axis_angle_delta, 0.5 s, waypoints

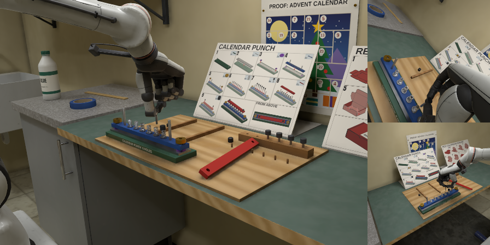R 537 32 971, 7 3 -100, 88 48 8, 2, tips 25 50 154, 26 81 157, 9 64 89, -15 60 80, -31 59 72. Base. Camera -57 -750 1229, 63 72 -28, 74 -67 -5

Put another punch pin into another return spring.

position: -0.3 0.3 -0.4; rotation: 0.05 0.93 0.37 0.8; gripper: 0.0; thumb: 0.1 0.6 -0.2; index: 0.1 -0.5 -0.3; middle: 0.0 0.0 0.0; ring: 0.0 0.0 0.0; little: 0.1 0.0 0.1
base: 0.0 0.0 0.0
